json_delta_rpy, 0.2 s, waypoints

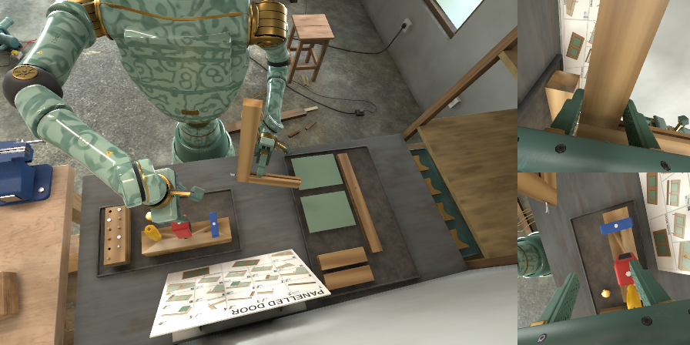R 524 15 294, -13 23 -97, 99 12 -10, 66. L 378 235 140, 97 -26 -2, 2 -1 100, 49. Base. Camera 747 124 961, -42 12 -90, 5 99 11

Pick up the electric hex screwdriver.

{"right": {"position": {"x": 21.7, "y": -6.5, "z": -22.1}, "rotation": {"roll": -10.8, "pitch": -6.1, "yaw": 2.6}}, "left": {"position": {"x": -0.1, "y": -0.1, "z": 0.8}, "rotation": {"roll": -0.2, "pitch": -0.2, "yaw": 0.0}, "grip": 0.36}, "base": {"forward": -0.1, "left": 0.0, "turn_left": 0.0}}
